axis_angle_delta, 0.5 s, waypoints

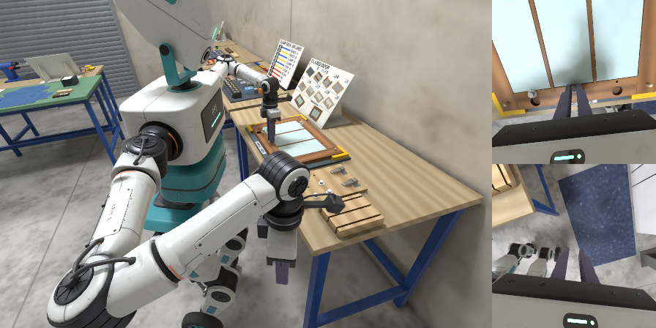R 370 -366 135, 0 0 -100, 0 -100 0, 24. L 281 370 31, 0 0 -100, 44 -90 0, 13. Base. Camera 379 -660 629, -18 79 -58, 98 17 -7

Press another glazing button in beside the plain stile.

right position: 0.0 0.0 0.0
left position: 0.0 0.0 0.7; rotation: 0.85 -0.52 0.07 0.1; gripper: 3.0
base: 0.0 0.0 0.0
